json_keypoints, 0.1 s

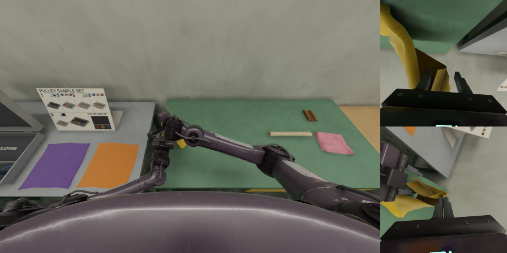R 524 130 1120, 71 34 -61, 47 42 78, 2. L 523 152 983, 95 6 -29, -6 100 0, 55. Base. Head 0 56. Camera 126 1 1642, 56 0 -83, 0 -100 0
{"right": {"points": [438.5, 88.5, 1193.3, 518.6, 125.1, 1111.0, 529.0, 134.5, 1128.3]}, "left": {"points": [408.9, 144.3, 1018.8, 520.9, 188.9, 983.4, 525.7, 114.4, 983.5]}, "base": [0.0, 0.0, 0.000], "head": [-0.002, 0.978]}

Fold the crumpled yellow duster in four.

{"right": {"points": [438.5, 88.6, 1193.4, 519.1, 125.6, 1112.0, 528.5, 134.0, 1127.5]}, "left": {"points": [407.8, 142.0, 1016.9, 519.3, 185.9, 982.4, 525.4, 118.6, 982.5]}, "base": [-0.1, 0.0, 0.000]}
